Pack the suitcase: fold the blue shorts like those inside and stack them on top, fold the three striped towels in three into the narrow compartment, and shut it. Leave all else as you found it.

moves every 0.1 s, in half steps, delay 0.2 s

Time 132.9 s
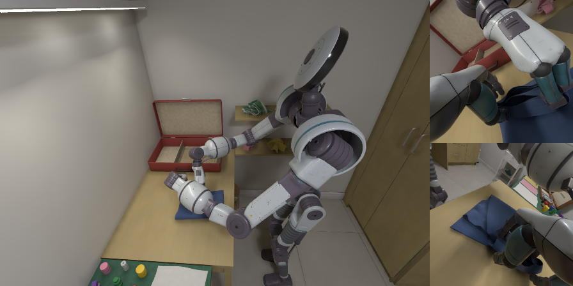C534 R467756482499600509503509400042t522527653i530589655m506589654e557705560 L436755483499599511503511401041t521473653i530411654m506411654e523709383

R500496492524500501500 L501496494526500502500
R501496496522500501500 L501496496524500501500
R501498515515500499500 L500500508516500500500
R498502534 L499504522
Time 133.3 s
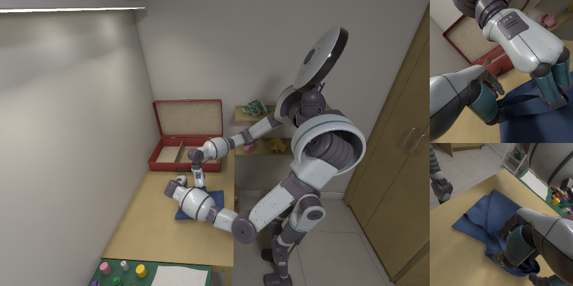C534 R467755481499596527503527404042t522527653i530589655m506589654e551703557 L436754482499595530503530405041t521473653i530411654m506411654e529713381

R499506543 L499506533500500500500
R500508539 L498508536
R500508535 L500506535
R498508534 L499506533
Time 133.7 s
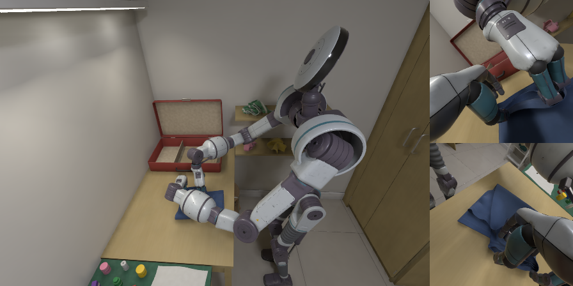C534 R467755487499595531503531405042t522527653i530589655m506589654e552702560 L436755486499594535503535406041t521473653i530411654m506411654e529714384

R499506533 L497506532
R498506534 L498506534
R498506536 L500506535
R498504534 L500504535
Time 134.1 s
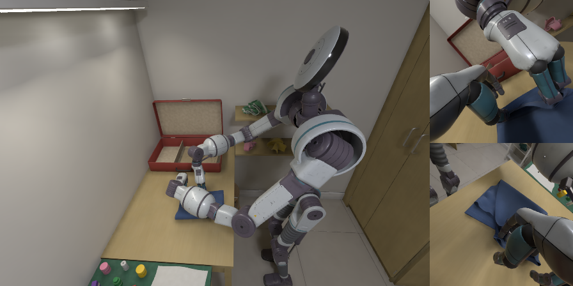C534 R467757495499595531503531405042t522527653i530589655m506589654e555700565 L436756495499594534503534406041t521473653i530411654m506411654e527712392

R499500533 L498500534
R498498534 L496498534
R498498534 L498496534
R499494533 L500492535
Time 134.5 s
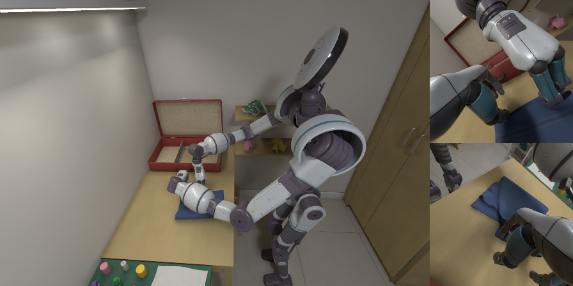C534 R466757503499595531503531405042t522527653i530589655m506589654e557699569 L436757502499594534503534406041t521473653i530411654m506411654e525711397

R497480530 L500480529
R499464524 L499466522
R498442526 L500446516
R502506502500500500500 L503514497
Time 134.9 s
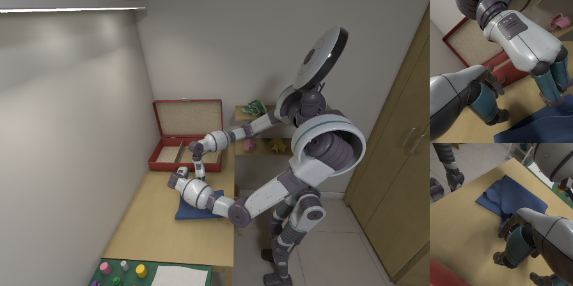C534 R466756508500595530504530405042t522527653i530589655m506589654e558698571 L436755508499594534503534406041t521473653i530411654m506411654e524710401

hold
hold
hold
hold
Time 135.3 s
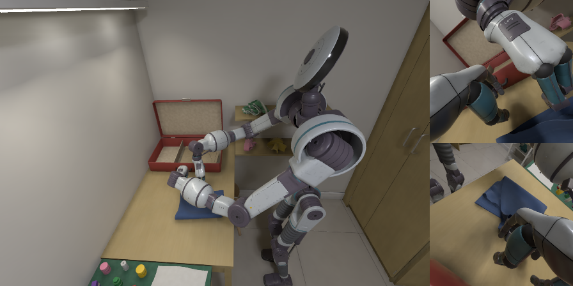C534 R466756507500595530504530405042t522527653i530589655m506589654e558698571 L435755508499594535503535406041t521473653i530411654m506411654e524710401

R502500502500500500500e503508495
Re505516487
Re508520483
hold
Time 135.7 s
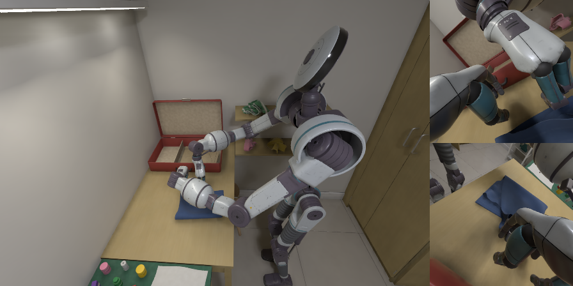C534 R466756508499595530504530405042t522527653i530589655m506589654e559699569 L435755509499594534503534406041t521473653i530411654m506411654e524710401

hold
hold
hold
hold
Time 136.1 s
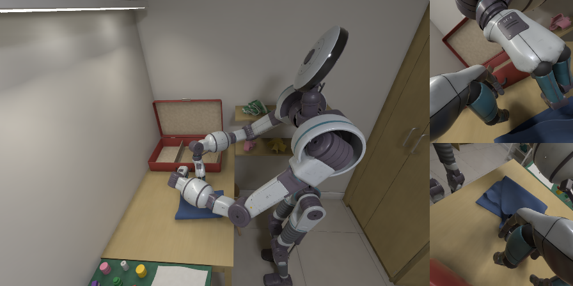C534 R467756508499595530504530405042t522527653i530589655m506589654e560700568 L436755509499594534503534406041t521473653i530411654m506411654e524710401

Re505512489 L498496500
Re511532470
Re516544454
Re516546446
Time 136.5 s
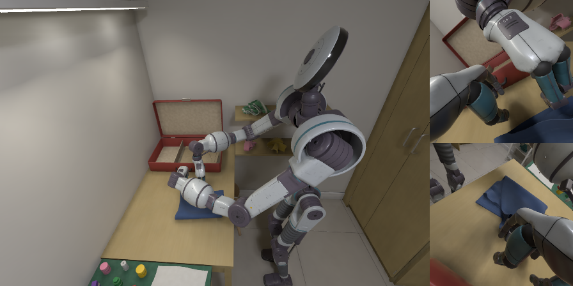C534 R467756508499596530504530405042t522527653i530589655m506589654e561704565 L436755509499594534503534406041t521473653i530411654m506411654e524710401

Re515544442
Re514544438
Re511542435
Re509538432
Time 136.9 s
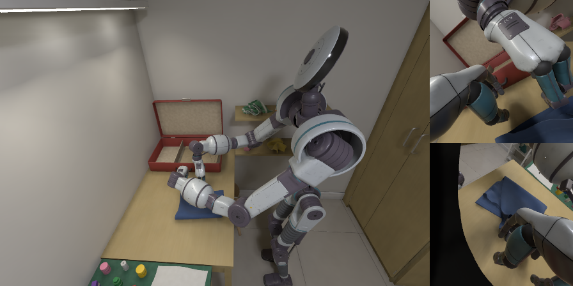C534 R467756508499596529504529404042t522527653i530589655m506589654e564714553 L436755508499594534503534406041t521473653i530411654m506411654e524710401

Re507534432
Re503524451
hold
hold
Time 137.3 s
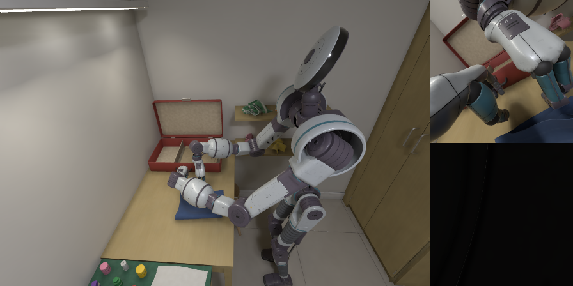C534 R467756507499596529504529404042t522527653i530589655m506589654e566721540 L435755508499594534503534406041t521473653i530411654m506411654e524710401

hold
hold
R502498498 L500498500
R500480498498504500500e498492516 L500480500498498500500
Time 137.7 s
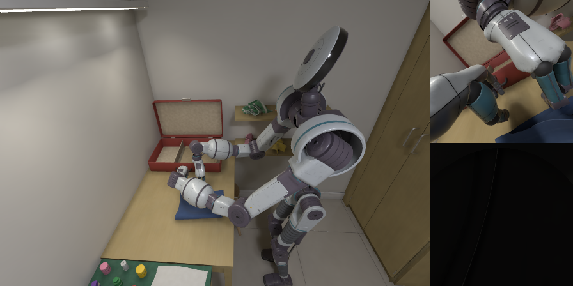C534 R466756508499596530504530405042t522527653i530589655m506589654e566721539 L435755508499594534503534406041t521473653i530411654m506411654e524710401

R500460498494510501500e496484534 L499462496494498501500
R501438494489518502500e498476547 L498444491492496500500
R505430489487524501500e500474553 L499436485490494498500
R506438481487530503500e509482541 L499440477490492500500
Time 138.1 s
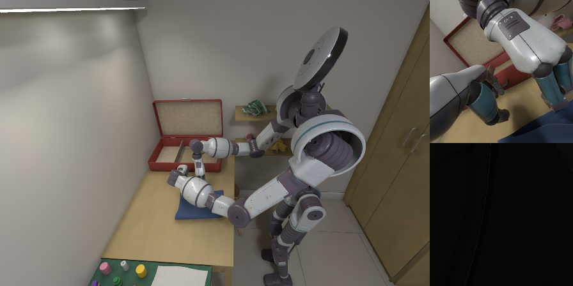C534 R467750507500596527499527404042t522527653i530589655m506589654e566718546 L435749508498595532504532405041t521473653i530411654m506411654e523709398

R510458472487534503500e522504511 L499458467490490500500
R513472462487536505500 L500474453492486498500e491494441
R513474452488536506500 L501476439495486497500e493492423
R513476443490536506500 L503478423495486497500
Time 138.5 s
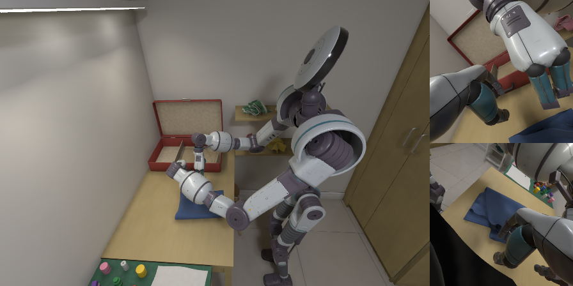C534 R469738502504598518476518405042t522527653i530589655m506589654e569718549 L435738502497597524512525404041t521473653i530411654m506411654e521708390

R516482438490534506500 L505482413496486499500
R516486436490534506500 L506488407496484499500
R519488435493534505500 L507488403495484497500
R519490435493534505500e536532438 L510490402495486497500
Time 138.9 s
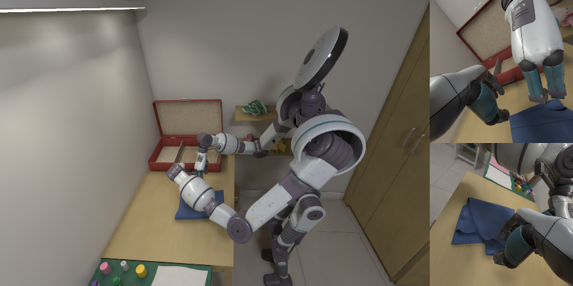C534 R472734489503600509450510414042t522527653i530589655m506589654e576724540 L436734484495598520523521405041t521473653i530411654m506411654e524709373

R517494434492534506500 L508492401494486499500
R517496434492534506500 L510496402494486499500
R518498436495534505500e536518459 L512494402494486499500
R520500437497536505500e530512474 L513498407495486497500
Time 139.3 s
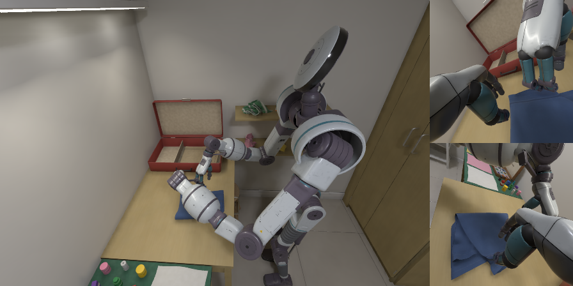C534 R475732476502600503431504427042t522527653i530589655m506589654e582729530 L438732465494599516533517407041t521473653i530411654m506411654e529709361

R520502437499536506500e522508482 L511500412497484497500
R521504435499536504500e512504490 L515502415497484497500
R519500435499536504500e499500496 L517500414497484497500
R519500435499536504500e491500494 L519500414498482498500
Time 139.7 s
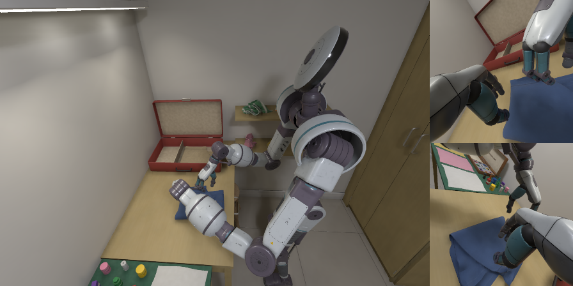C534 R480732460499600500412499452042t522527653i530589655m506589654e589733522 L441732442494599512545514412041t521473653i530411654m506411654e540709342

R521504435499536504500e486500491 L521504415498482498500
R521502433501536504500e479498485 L521502415498482500500
R521500433501536504500e470496479 L523500415498484500500
R521504433499536504500e465496472 L527504416497484497500
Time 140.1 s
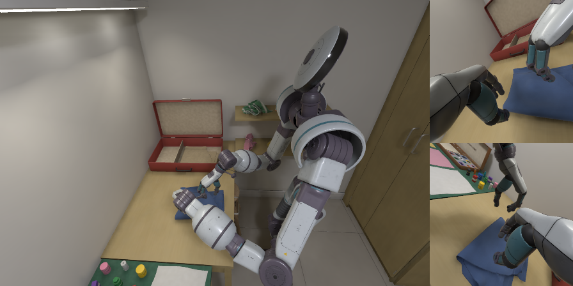C534 R484732446496600500402496478042t522527653i530589655m506589654e586733519 L445731423493599510557512418041t521473653i530411654m506411654e551707329

R521508433499538504500e476504450 L529506416497482497500
R519504433499538504500e493508421 L529504416498482500500
R524504431500536502500 L529506416498484500500
R523504435502532502500 L529506425498486498500
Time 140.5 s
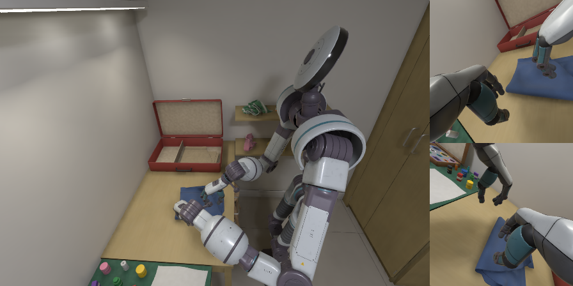C534 R488733433494600501400494503042t522527653i530589655m506589654e581733513 L450732407493599508566510425041t521473653i530411654m506411654e561705320

R519506445502528502500 L525508436498486498500
R511506459502520502500e497498450 L519506453498490500500
R508504473500514500500e487496477 L513504468498494500500
R505502489500508500500e488496491 L505502485
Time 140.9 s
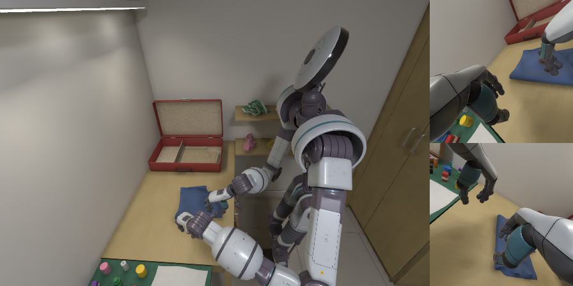C534 R492734420492600502404492528042t522527653i530589655m506589654e584734494 L456733390493600507574509433041t521473653i530411654m506411654e573700310

R501502496
hold
hold
hold
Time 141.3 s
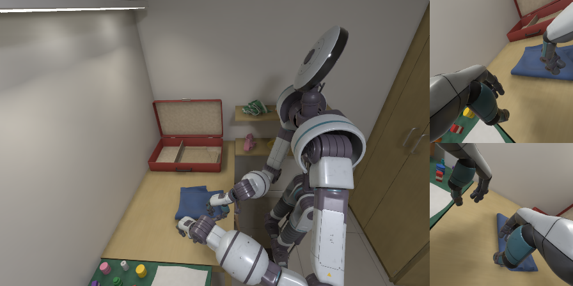C534 R493735416492600503407491535042t522527653i530589655m506589654e582733491 L458734386493600506576509435041t521473653i530411654m506411654e576698307

B499502497
B498506492
B497510487
B497514482
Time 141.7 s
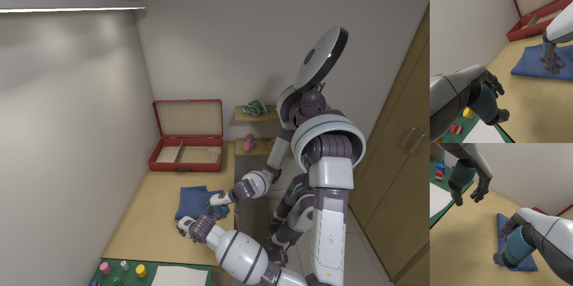C534 R493734417492600503407491536042t522527653i530589655m506589654e582733490 L458734387493600505575509435041t521473653i530411654m506411654e575698307

B496518477
B494521472
B493525468
B493528464
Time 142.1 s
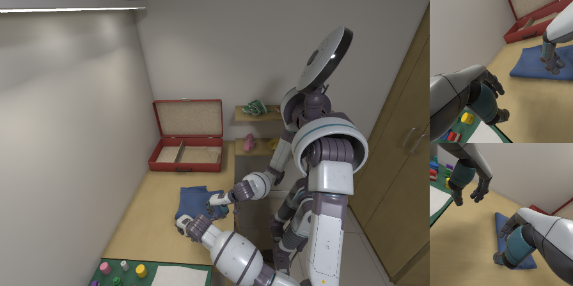C534 R492734416492600504410491542042t522527653i530589655m506589654e587733484 L455734389494600506570509430041t521473653i530411654m506411654e567698301

B492530460
B492533457
B492535454
B491536452
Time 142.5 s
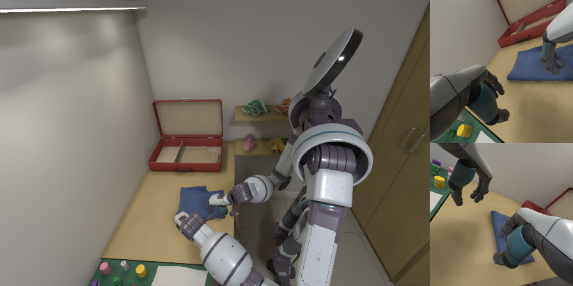C534 R492734416493600504415491552042t522527653i530589655m506589654e593733472 L451734394494600507562509422041t521473653i530411654m506411654e552698293

B491537451
B491538451
B490539450
B490539450
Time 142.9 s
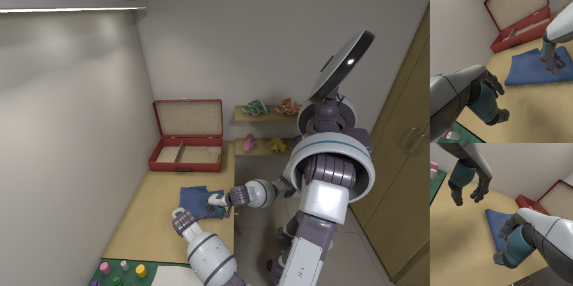C534 R491734417493600505424491564042t522527653i530589655m506589654e599733457 L447734400495600507549509413041t521473653i530411654m506411654e532698286

B491538451
B491536452
B492535454
B492533457
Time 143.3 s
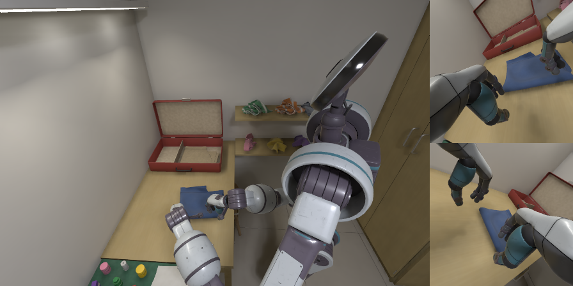C534 R489734417494600507434491575042t522527653i530589655m506589654e603733441 L444734407497600508536509407041t521473653i530411654m506411654e511698282

B492530460
B493528463
B494525467
B494522472
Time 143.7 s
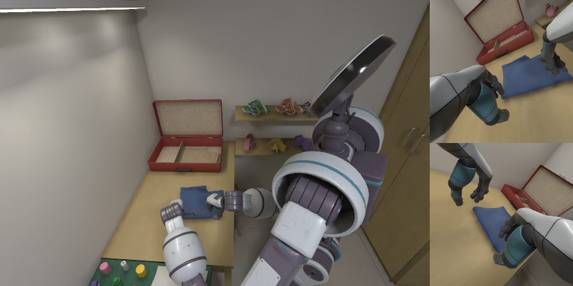C534 R489734418495600507444491583042t522527653i530589655m506589654e604733427 L442734414498600508524509403041t521473653i530411654m506411654e493698281

B495518477
B496514482
B497510487
B498506492
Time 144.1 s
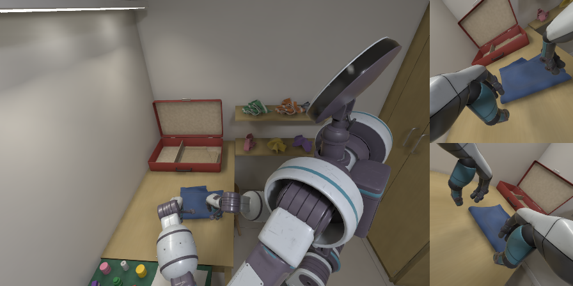C534 R488734418496600508450491586042t522527653i530589655m506589654e604733419 L441734417498600509517509402041t521473653i530411654m506411654e482698282

hold
hold
R501500504 L501500504t500501500i500499500m500499500
R500502516t500496500i500503500m500503500 L501502515t500504500i500495500m500496500
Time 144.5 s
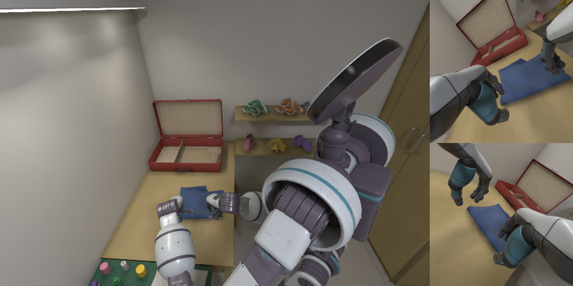C534 R488734418496600508452491587042t522527653i530589655m506589654e604733417 L442734418499600509515509402041t521473653i530411654m506411654e480698282

R499506531t500493500i500507500m500507500 L500508529t500508500i500492500m500493500
R500516545500502500500t500490500i500510500m500510500 L500518545500502500500i500493500m500493500
R500528555t500491500i500509500m500509500 L502528556t500505500
R499542557500502500500 L502544554500502500500
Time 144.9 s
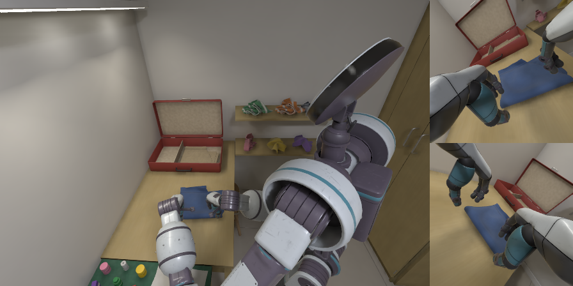C534 R488736424496600508452491587054t522521653i530595655m506595654e605733420 L442736424499600509515509401054t521479653i530404654m506405654e480701288

R501554549500502500500e528502523 L502556546502502500500
R502558527500502502500e528502514 L503560525
R500556508 L503556507
R500544498 L500544498
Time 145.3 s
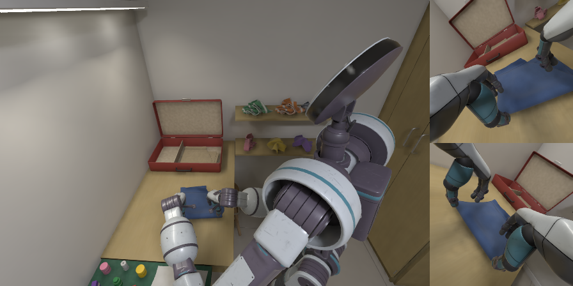C534 R488747435496600507454492588065t522516653i530600655m506601654e611734424 L442747434499600509513509401058t521481653i530403654m506403654e482707297

R500534498 L500532498
R500526500 L500526500
R502526500 L500526502
R500522500 L500524500
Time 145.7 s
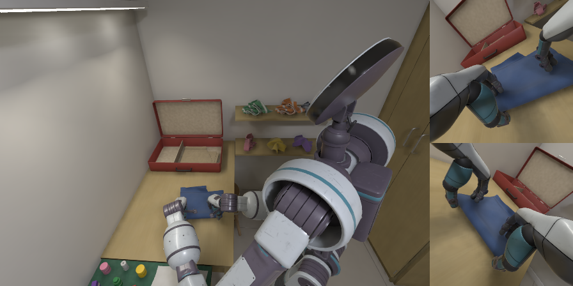C534 R488754434496600508454491588065t522515653i530600655m506601654e613734424 L442754433499600509513509401058t521481653i530403654m506403654e484708297

R500518500 L500520500
R500516500 L500516500
R500514500 L500512500
R500508500 L500508498
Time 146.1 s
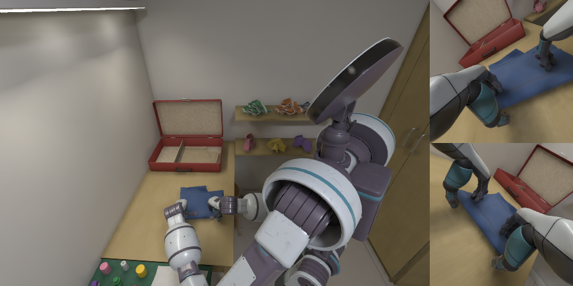C534 R488760434496600508454491588065t522515653i530600655m506601654e615735423 L442760434499600509513509401058t521481653i530403654m506403654e485710297

Ri500501500
Rm500501500
hold
Li500499500
hold
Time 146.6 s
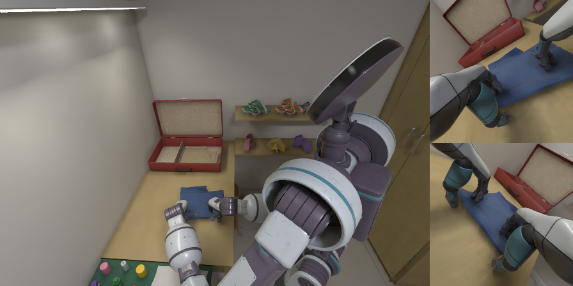C534 R488760434496600508454491588066t522515653i530601655m506601654e615735423 L442760433499600509514510401058t521481653i530403654m506403654e486710297

L500502500
Ri499501500m501500501 L500504500
Lm500500501
hold
hold
Li500500501
Ri500500499m500501500
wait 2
Rm499501500
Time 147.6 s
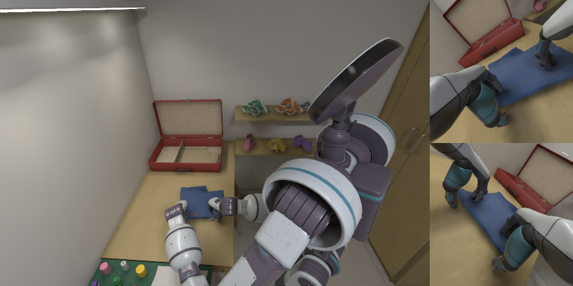C534 R488760434496600508454491588066t522515653i530602654m506601655e615735423 L442761433498600510514510401058t521481653i530403655m506403655e486710297

Ri501499501 Lm500500499
Li500500499
R500502502t500502500i500498501m500498500 Lt500498500i500503499m500502499
R499502504502500500500t500505500i500495500m500495500 L499502504t500495500i500506499m500504500
R497502503504500501500t500505500i500495500m500495500 L499504506502502500500i500505500
R497502505t500505500i500495500m500495500e500498510 L499502506t500495500i500504500m500504500
R497502505502500502500t500504500i500495500m500495500 L499502504504500501500t500496500i500504500m500504500
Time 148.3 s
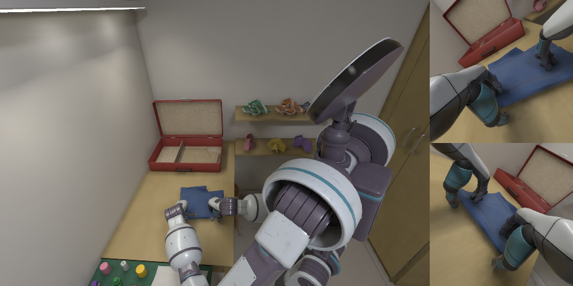C534 R488760435495599509454489588060t522518653i530598655m506597655e615735423 L442761434498599510513511401051t521478653i530407654m506406654e486710298

R496502507503500503500t500504500i500495500m500495500 L499502506t500496500i500505500m500504500
Rt500504500i500495500m500495500 L499502506504500499500t500496500i500505500m500504500
R497504505504500501500t500504500i500494500m500495500 L499502506506500499500t500496500i500505500m500504500
R496504507506500501500t500504500i500494500m500495500 L499502506506500501500t500496500i500505500m500504501
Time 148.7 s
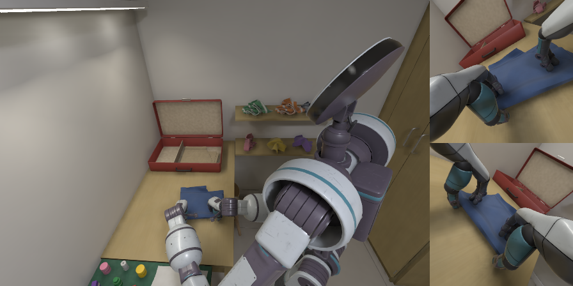C534 R487760436494599511454488588052t522520653i530593655m506593655e615734424 L442761435498599512513513402044t521475653i530410655m506409654e486710298

R496504507505500503500t500505500i500494500m500495500 L501502506508500502500t500496500i500505500m500504501
R496504507505500503500i500494500m500495500 L500504508508500502500t500496500i500505500m500504500
R497504505505500503500t500505500i500494500m500495500 L498504508508500500500t500495500i500505500m500505500
R497504505505500503500t500505500i500493500m500495500 L498504508510500500500t500495500i500505500m500505500
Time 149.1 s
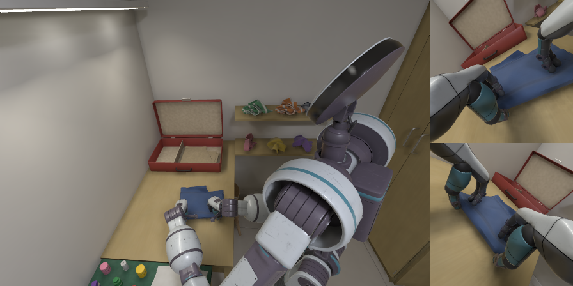C534 R487760437492599514454484587042t521524653i530586655m506586655e616734425 L442760436497598518513518402035t521471653i530417655m506415655e487711297

R496506507507500504500t500506500i500493500m500495500 L499504506512500503500t500495500i500505500m500505500
R496506507509500504500t500506500i500493500m500494500 L499506506512500503500t500495500i500505500m500505500
R497506505509500504500t500506500i500493500m500494500 L499506506512500501500t500495500i500505500m500505500
R496506507509500504500t500506500i500493500m500494500 L498506508512500501500t500494500i500506500m500505500
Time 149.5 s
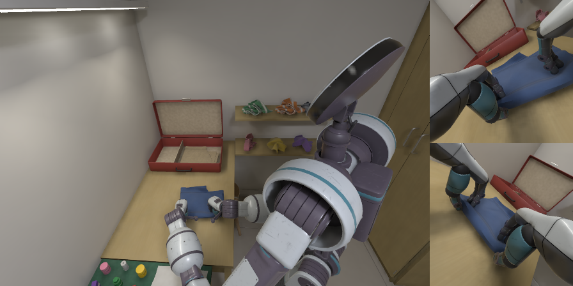C534 R486760438490598518454479587032t521527654i530578655m506580655e616734426 L442760437496597524512525404025t521467654i530422655m506421655e489712295

R496508507511500505500t500507499i500492499m500494499 L498508508t500494500i500506500m500506500
R496508507511500505500t500507500i500492499m500494500 L498508508506500501500t500494500i500506500m500506500
R496508507509500504500t500506500i500492499m500494500 Lt500494499i500507499m500506499
R496508507t500504500i500493499m500495500 Lt500494499i500507499m500506499
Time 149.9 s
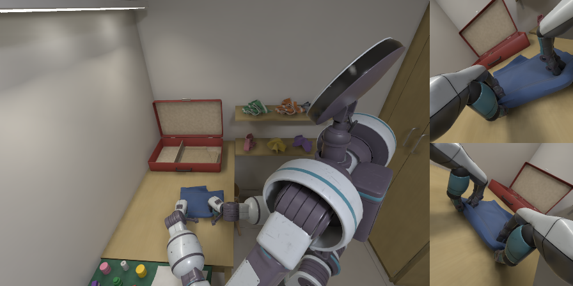C534 R486760439487596525455472585017t522534653i530571655m506573654e617734426 L441760439496595530512530405014t522462654i530428655m506427655e490712294

Rt500506500i500493500m500494500 Lt500498499i500508499m500506499
Rt500506500i500493499m500494500 Li500504500m500506500
Rt500504500m500494500 Li500502499m500506500
Rt500501500i500496499m500492499 Lt500498500m500507499
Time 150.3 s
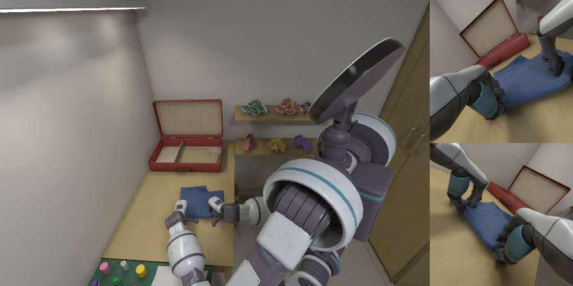C534 R485760440486595526456470584009t522537654i530566656m506568656e618734426 L441760439495595530512531406009t522461653i530432656m506432655e490712294

Rt501514497i499490497m501494497 Li500505499m500503499
Rt502525493i498483494m501491495 Lt501488497i499512497m501505497
Rt503533488i498478490m501489493 Lt502478493i499519493m501508495
R499508504 Lt503470490i499522491m501511494
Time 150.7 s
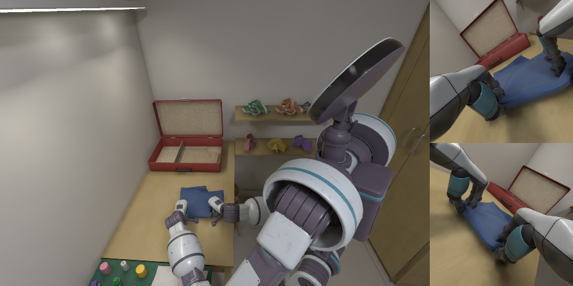C534 R485760440486595526456470584007t522538654i530564655m506565656e618734426 L441760439495595530512531406008t522461654i530432656m505434656e490712294

Rt503531489 Lt503471490
hold
Ri498479491 Li491515493m501510495
Lt502470489
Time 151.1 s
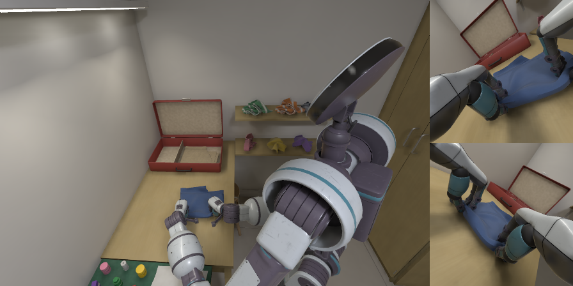C534 R485760440485595527456470584004t522540654i530563655m505565655e618734426 L441760439495595531512531406003t522461654i538439654m506435654e490712294

Li491516493
R499504504 L500504502i495519492
R501494504 L500494502t504471490
R501482504e496498509 L497480503i502521491m501510495
